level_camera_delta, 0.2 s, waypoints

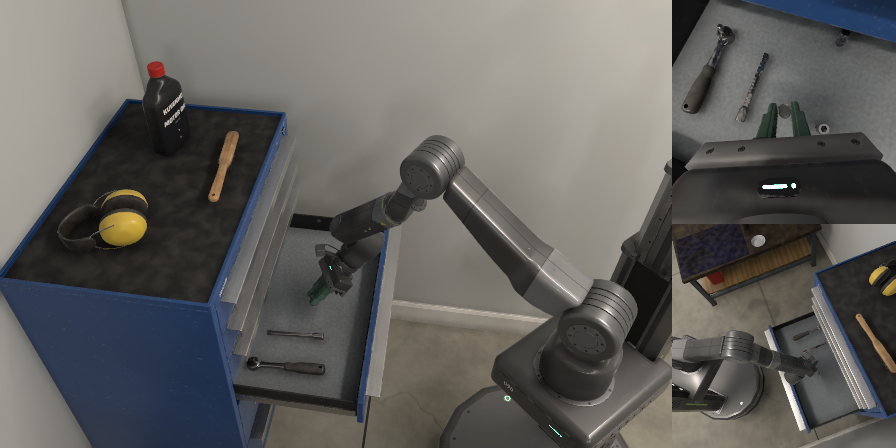R -72 1294 1067, -61 77 -17, -28 0 96, 19. Camera 1362, -1 69 72, 100 1 0

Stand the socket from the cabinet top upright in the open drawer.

R488529497500500500481
